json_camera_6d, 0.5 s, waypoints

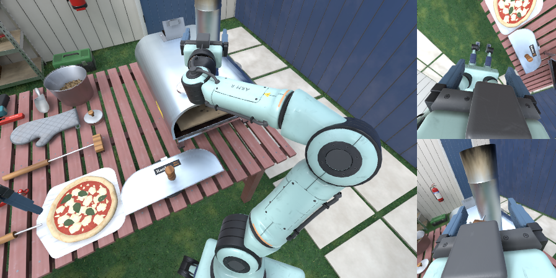R -7 -298 589, 6 -80 59, 100 5 -4, 94. L -316 156 317, 0 58 82, 32 -77 55, 94. Camera 791, 0 -58 -82
{"right": {"position": [-0.007, -0.298, 0.589], "rotation": [-0.001, -0.593, -0.805, 0.998, 0.051, -0.039], "gripper": 0.094}, "left": {"position": [-0.316, 0.156, 0.317], "rotation": [-0.946, -0.264, 0.186, 0.323, -0.771, 0.548], "gripper": 0.094}}

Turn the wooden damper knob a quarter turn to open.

{"right": {"position": [-0.029, -0.288, 0.615], "rotation": [-0.005, -0.580, -0.815, 0.916, 0.324, -0.237], "gripper": 0.070}, "left": {"position": [-0.316, 0.156, 0.317], "rotation": [-0.946, -0.264, 0.187, 0.323, -0.771, 0.548], "gripper": 0.094}}
